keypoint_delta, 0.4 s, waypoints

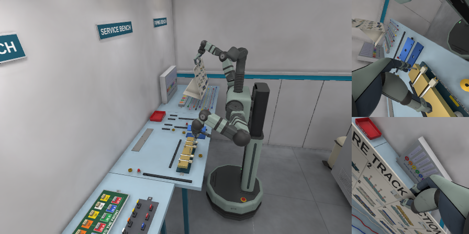R 197 457 1874, 24 97 -6, -93 25 25, 0, tips 13 32 104, 18 42 105, 3 42 105, -11 41 102. L 83 734 1028, -25 97 7, -23 1 -97, 81, tips 12 10 103, 20 -89 104, 5 -89 105, -8 -34 55. Base. Camera 842, -3 48 88, 100 6 0

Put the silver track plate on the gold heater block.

R500499500t502525489i497482490m500497499r501497498 L473487526514500498489501483t500491501i500507501m500508500r500500500 B500500500
